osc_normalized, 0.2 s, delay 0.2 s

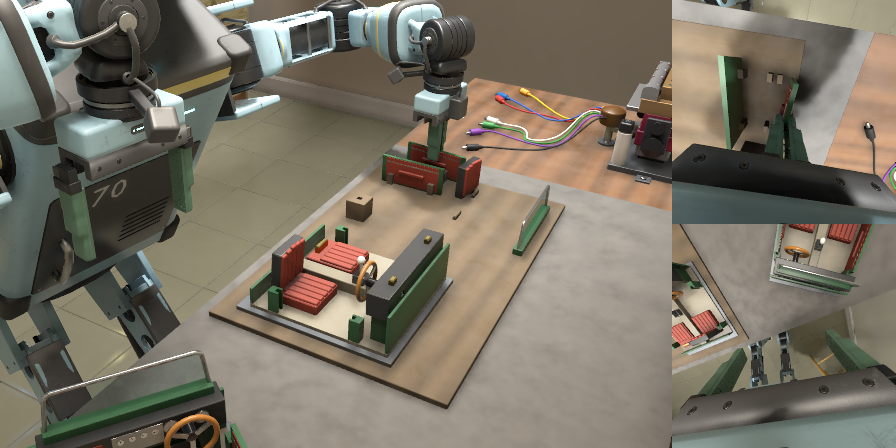R 389 -188 237, 0 0 -100, 0 -100 0, 110. L 334 500 53, 0 0 -100, -7 100 0, 4. Base. Camera 925 -559 609, -52 68 -51, 78 62 2

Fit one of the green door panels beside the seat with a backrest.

[0.000, 0.000, 0.000, 0.000, 0.000, 0.000, -1.00, 0.000, 0.000, 0.131, 0.000, 0.000, 0.000, 1.00, 0.000, 0.000, 0.000]
